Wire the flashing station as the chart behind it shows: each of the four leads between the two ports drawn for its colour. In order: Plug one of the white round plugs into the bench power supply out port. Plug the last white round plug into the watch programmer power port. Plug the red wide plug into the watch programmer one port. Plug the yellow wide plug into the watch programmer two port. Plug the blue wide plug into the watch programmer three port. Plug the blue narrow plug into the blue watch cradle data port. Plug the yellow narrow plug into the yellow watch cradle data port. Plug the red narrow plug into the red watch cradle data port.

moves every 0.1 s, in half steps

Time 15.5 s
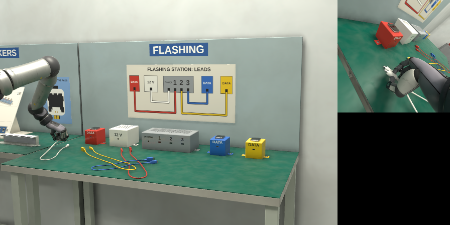C509 R373607725496597524600506492000t514531589i515548591m506537554r492532549e381516667

R591444455506522523500
R604454450506522523500
R612470448506520523500
R618480447505520521500e569508397
R622492449505520521500
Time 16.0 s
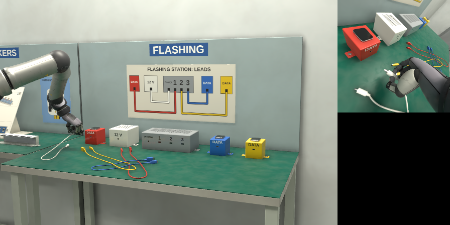C509 R394599716485594529595522478000t514531589i515548591m506537554r492532549e396512648

R625500452505520521500
R624508456505520521500
R621516462505522521500
R613522470505522521500
R603528480505520521500
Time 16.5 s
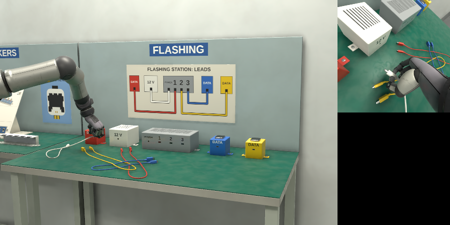C509 R419601707475590535586538465000t514531589i515548591m506537554r492532549e405518633

R585530493504520518500
R568532505506518517500
R547530512504514513500
R531524517504510510500
R516514515
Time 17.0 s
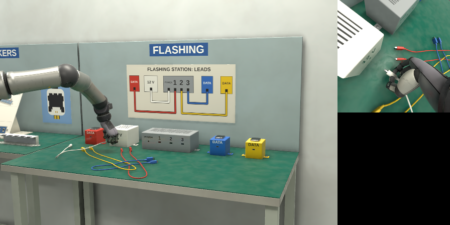C509 R433607708468586541576549457000t514531589i515548591m506537554r492532549e405525636

R506506511
R500500506500502500500
hold
hold
hold
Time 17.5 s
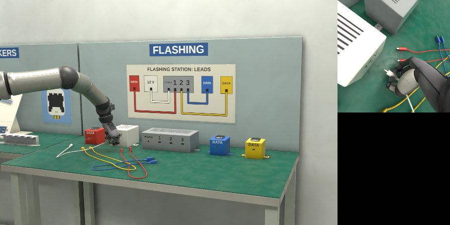C509 R434608710468585542575550456000t514531589i515548591m506537554r492532549e405526638

R506498517507498496500
R513500532513498496500
R518500539513498496500
R515500537
R510498527
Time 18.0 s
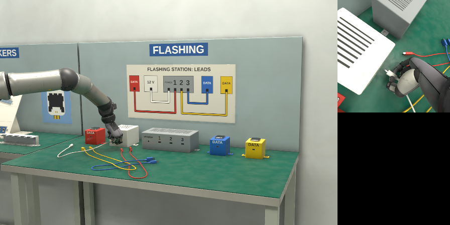C509 R437608716470583546576550460000t514531589i515548591m506537554r492532549e403528641

R507498521
R504496515
R504498515
R503496517501500499500
R500494520
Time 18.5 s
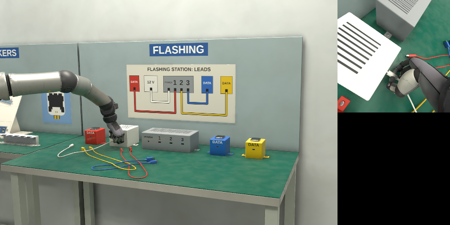C509 R438608719470583547576550460000t513531589i515548591m506537554r492532549e402531645

R500494523
R499494524
R500492528
R499492530
R498492528
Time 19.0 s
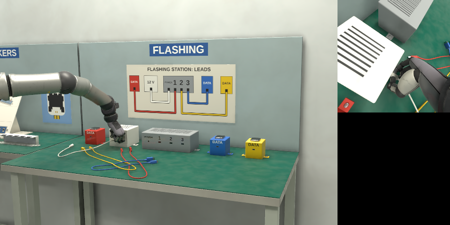C509 R439608721470583547576550459000t512532588i515549591m506537554r492532549e400532648

hold
hold
hold
R494496509
R493498499
R494498494
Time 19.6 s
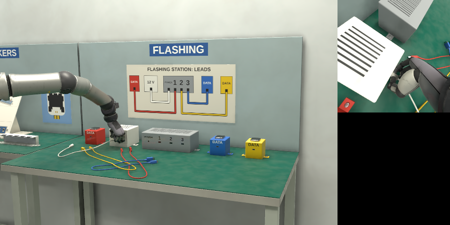C509 R439608721470583547576550459000t512532588i515549591m506537554r492532549e401532647

R493500493
R493500493
hold
hold
hold
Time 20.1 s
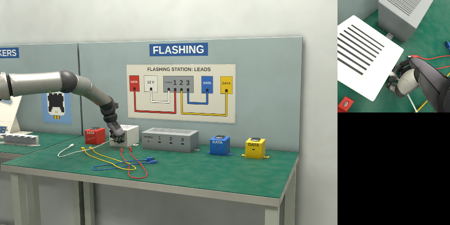C509 R439608720470583547577550460000t514531588i515549591m506537554r492532549e402531646

R496498499t504516490i504483489
R497498500t501506497i501494497
Rt500499500i500501500
R497496500t500498500i500502500
R498486493499498499500t500497500i500503500
R496474487499496496500t500496500i500503500
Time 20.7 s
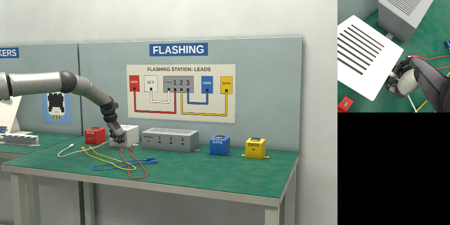C509 R439608720470583547577550460003t513529589i515552592m506537554r492532549e401531646

R483458480497490489500t500495501i499504500m500500504r500501503
R461448476494486483500m500500505r500501504
R433446477493482479500t501497502m500499506
R408450480490480476500m500500505r500501504
R385460486490478476500
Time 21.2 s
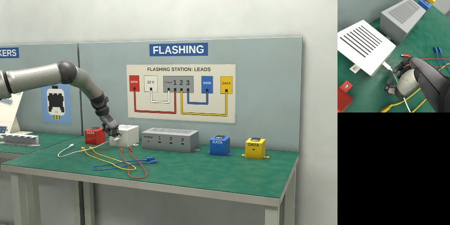C509 R430599716475588541586539466009t514524590i514556592m506536560r492533553e403520639

R373470493490480476500m500501502
R366480498491480477500
R363488503491480477500r500500501
R364498508491480477500
R366506512491480477500
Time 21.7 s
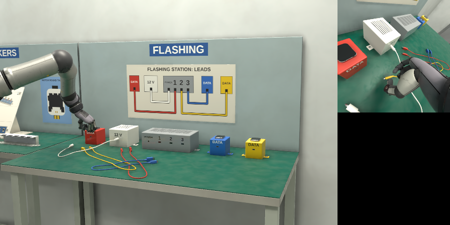C509 R404595715486594532595522478010t514523591i514556592m506537562r492533555e398510643

R373516516493480479500
R386526520493480479500
R407534521491482480500
R428540522491482480500
R451540522494484483500
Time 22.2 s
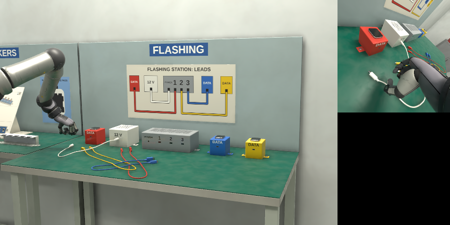C509 R382601719496597525599506490010t514523591i514556592m506537562r492533556e387510659

R471536519494486486500
R485522513
hold
hold
R499500499
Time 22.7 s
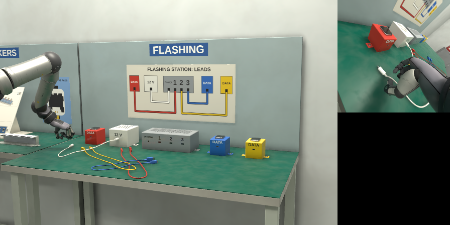C509 R379606722501597522600500496010t514523591i514556592m506537562r492533556e382513665

hold
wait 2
R509510508501508499500
R519522518501518499500
R526536525500526500500
R524546527500530500500
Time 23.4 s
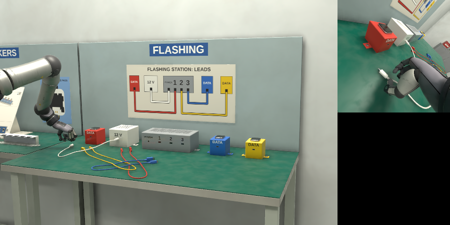C509 R382610724503597522599500486010t514523591i514556592m506537562r492533556e382516667

R517544520500524500500
R511538511
R504524504
hold
hold
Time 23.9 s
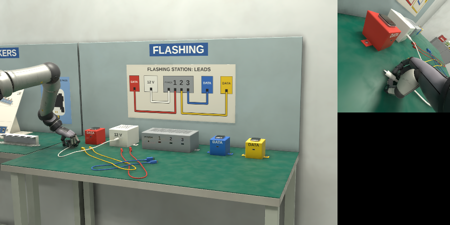C509 R384616726505597522597500478010t514523591i514556592m506537562r492533556e379523670

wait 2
Rt501505500i501495500
hold
Rt500504500i501495500
Rt500502500i501495500
Ri500495500
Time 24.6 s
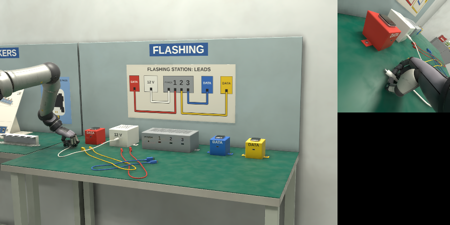C509 R384616726505597522597500478003t515527591i515550592m506537562r492533556e379523670

Rt500497500i500499500
Rt501507495i502492494m500500499r500500499
Rt502517489i504484488m500500497r500500497
Rt503524484i504480483
Rt503521486i504481485m500500497
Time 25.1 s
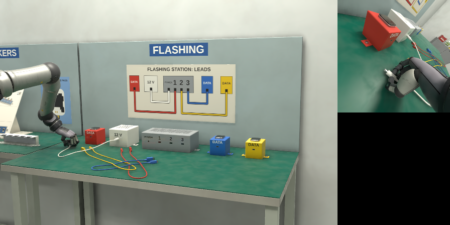C509 R384616727505597522597500478001t515529589i516547590m506537560r492534553e379523670

Rt503522486i505479485m500500497r500500498
Rr500500498
Ri505479484m500500497r500500498
Rt503522485r500500498
hold
Ri505479483m500500498r500500498
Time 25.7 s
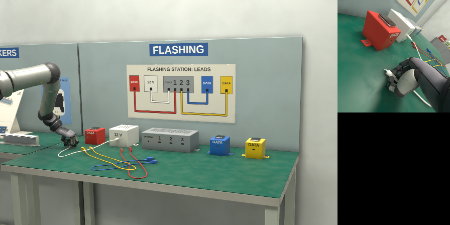C509 R384616726505597522597500478000t515529590i516547591m506537555r492534550e379523670

Rm500500498r500498499
hold
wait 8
R497484497
R497466494
R493444487501500504500
